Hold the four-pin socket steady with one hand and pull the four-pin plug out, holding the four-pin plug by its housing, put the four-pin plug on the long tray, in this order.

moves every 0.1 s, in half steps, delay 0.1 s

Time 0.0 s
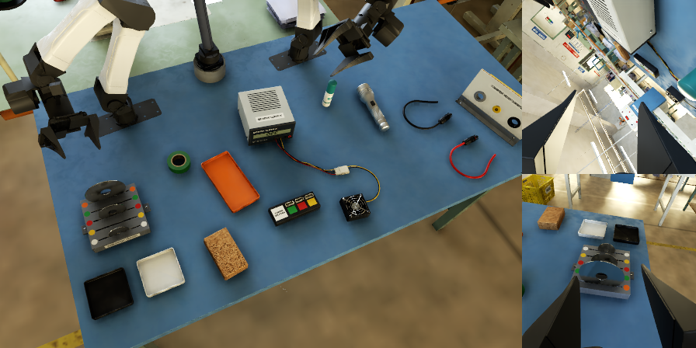C560 R411690367544536418418480447075 L555688446442524422570563468075

hold
R506500501497496508500 L507500493504498503500
R516502500489490519500 L519500480510494503500
R532502501483482532500 L529504468519492509500
R550500501475472547467 L537512455531488512467
R568498502468460558500 L538514445538486516500
R583498502463450563500 L540516435546484519500
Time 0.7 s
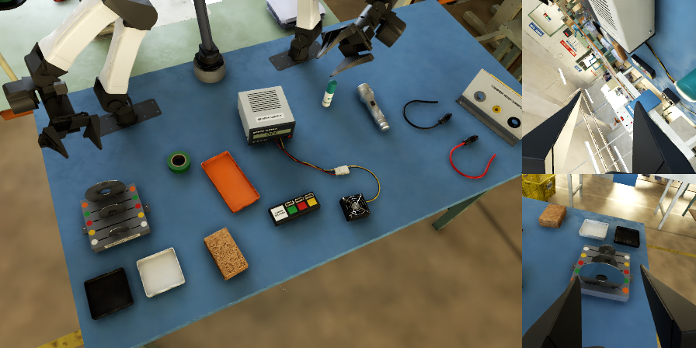C560 R413689367546536419422472444062 L556689444443526422568567472054

R589490498456444569500 L538518431550478519500
R590480495449440574500 L539518427552474519500
R590474493443438575500 L539518427552468519500
R588476492441438572500 L539518425550464519500
R584480490440438566500 L537520424550462517500
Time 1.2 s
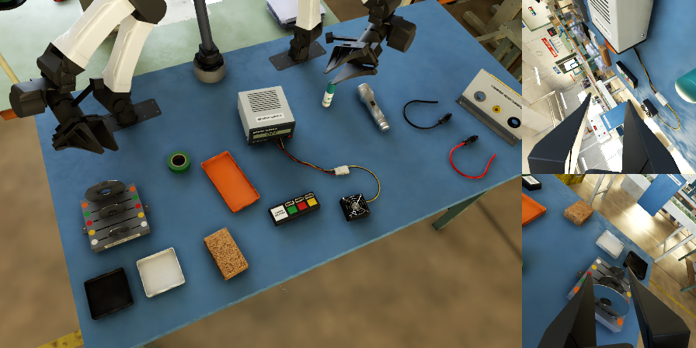C560 R429687368559536428457439434042 L560691436444537426562578493042

R585488486441436562500 L537522426550460517500
R587494486441436558500 L535522426548460517500
R591500487440436554500 L536524430548458515500
R595502485436434552500 L536524432548458515500
R597502485430434551500 L535526436548460515500
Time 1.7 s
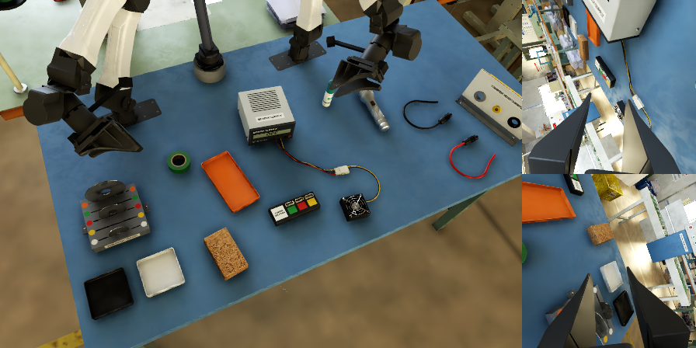C560 R446686369575537445501416445042 L563695426451550429552582522042

R603500484425434548500 L532528442552460517500
R607500483421434545500 L527532449554462520500
R615502484419434541500 L525536453556462520500
R621506485418434537500 L520538456558464520500
R627510486416434535500 L518538458559464523500
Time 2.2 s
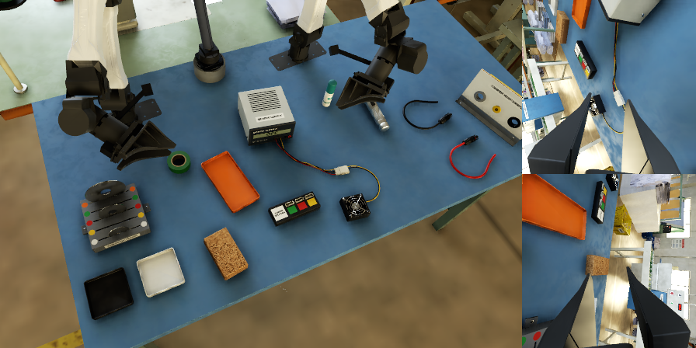C560 R464687371585540466536408482042 L567699417458563435538578550042

R633516489417434533500 L518538458560466521500
R637522491415434530500 L518536458560468521500
R640528494413436528500 L518536460560468521500
R644534496413436526500 L516536462560470521500
R647540501413434526500 L513536465559470523500
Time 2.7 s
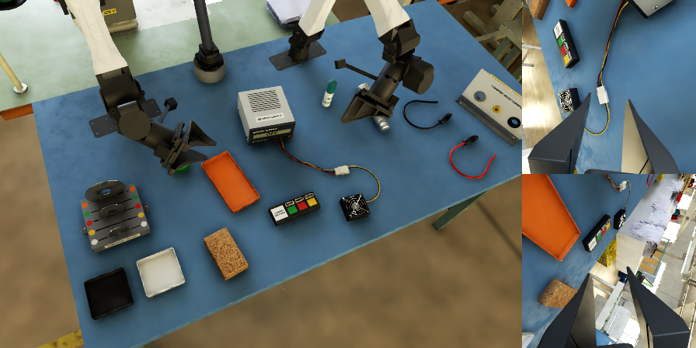C560 R487690374588545486547418531042 L570704409460575447520564574042

R649544503415434526500 L513536467559470523500
R647550507417432529500 L510536471561472523500
R642554508417430529500 L508536471561472523500
R638560507419430529500 L508536471561472523500
R634564509421428531500 L506538469561472523500
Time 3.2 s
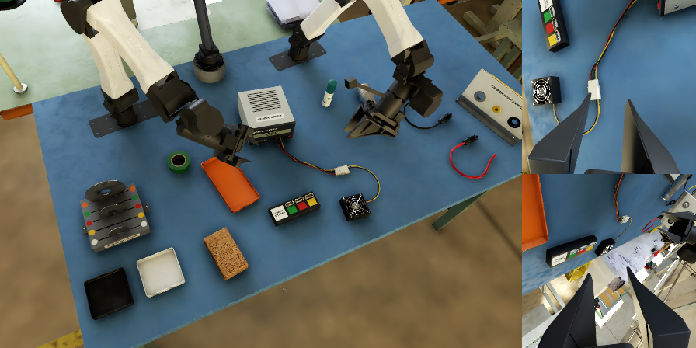C560 R512696378585553500534445576042 L573708402457582462503543590042

R632568511423426531500 L506540469561470523500
R634566509425424530500 L507542465559470523500
R638562509428424526500 L507544463556470520500
R632556509434430523500 L507544463550472517500
R618550511445438518500 L507542467542476514500
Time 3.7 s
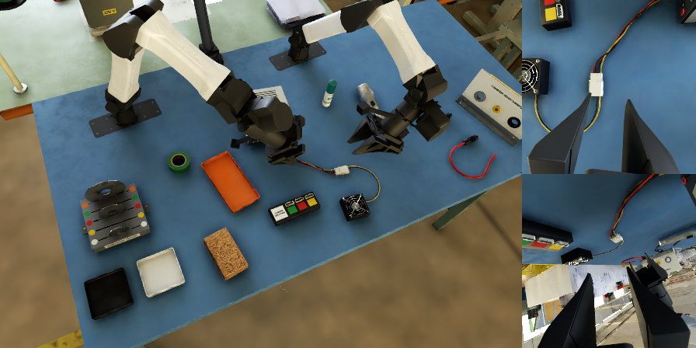C560 R538704381576564509504482598042 L576713394452585477487518597042

R589546511456450514500 L506536475535480509500
R562540507468464514500 L502530484
R534534503478474511500 L501522492522490505500
hold
hold
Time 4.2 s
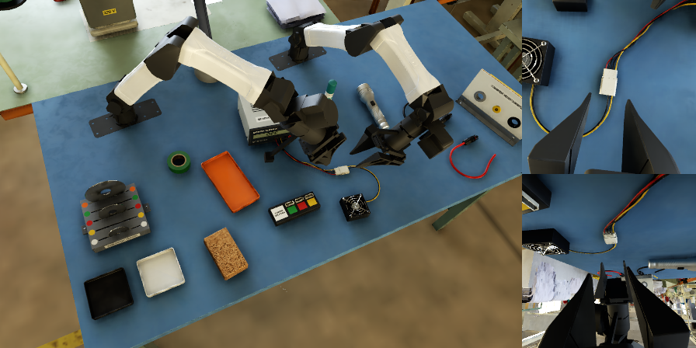C560 R556708383571569513477506597042 L578718388450585485476503597042

hold
L496514501508498499500
R501514496 L495510493503498496500
R503514496 L494510485497498492500
R503514496497500504500 L486520484
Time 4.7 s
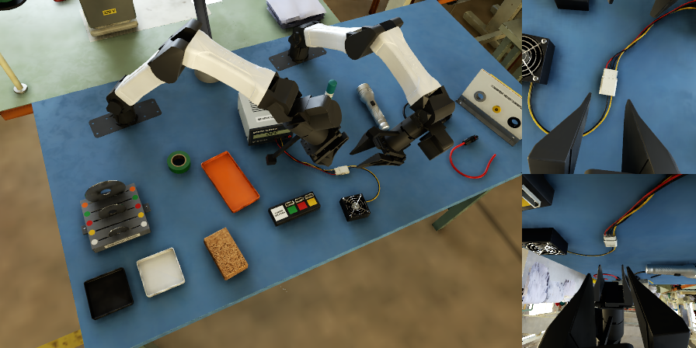C560 R556709383569571514473508596042 L578718388449585486474500597042

L477534489499498494500
L474550496505498497500
L478558501508498499500
L486548500506498499500
L494536499
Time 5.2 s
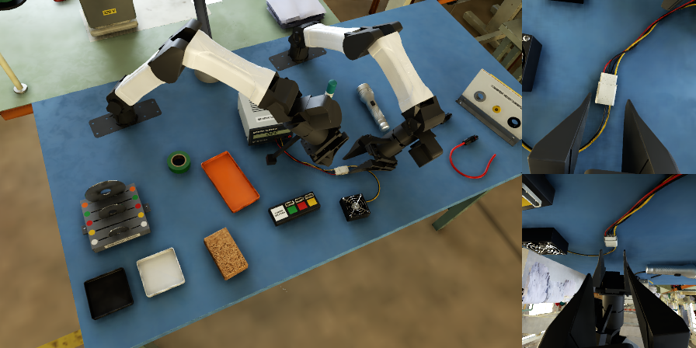C560 R556709383569571513473508596042 L574725388448585489474496596042

hold
L496524501
hold
hold
L496518501504500499460
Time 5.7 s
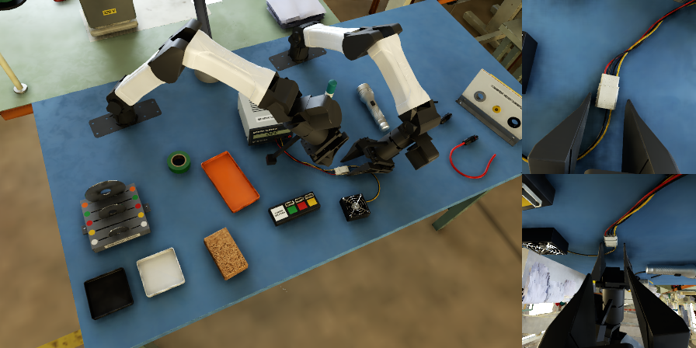C560 R556709383569571513473508596042 L574728387448585489473496596042

L496518501504500499460
L495516505506500499471
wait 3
R506516503506502503500 L494484499500502500500
R509518509512504504500 L495456493492502501500
R514524512518506505500 L492442497487502508500
R521530511520508505500 L490430501482502516500
